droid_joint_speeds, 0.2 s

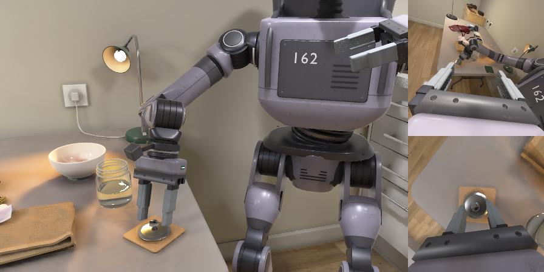R joints 43 40 -39 95 -137 91 36, 537 -295 39, 34 -2 -94, -6 -100 0, 46. L joints 54 28 -21 127 -92 76 10, 373 44 356, 21 -92 -33, -95 -27 17, 94. Torso joints 283. Camera 1114 8 441, -89 -30 -34, -32 95 -1

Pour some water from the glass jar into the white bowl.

[0.05, 0.15, 0.28, 0.40, 0.20, 0.47, 0.13, 0.29, 0.00, 0.00, 0.00, 0.00, 0.00, 0.00, 0.00, 0.00, 0.000]
